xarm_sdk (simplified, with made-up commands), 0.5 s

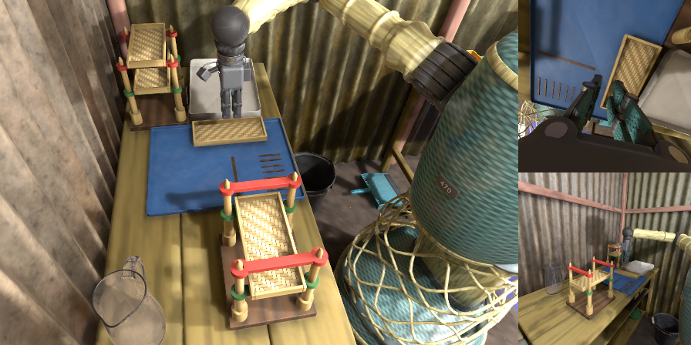R 546 -445 158, 1 1 -100, -21 -98 -1, 20. Camera 792 303 766, -28 -61 -74, -93 38 4
arm.set_servo_cartesian([545.6, -445.5, 158.2, -179.4, -0.6, -12.2])
arm.set_gripper_position(155)

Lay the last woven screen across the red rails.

arm.set_servo_cartesian([543.4, -466.6, 116.7, -180.0, -0.1, -12.3])
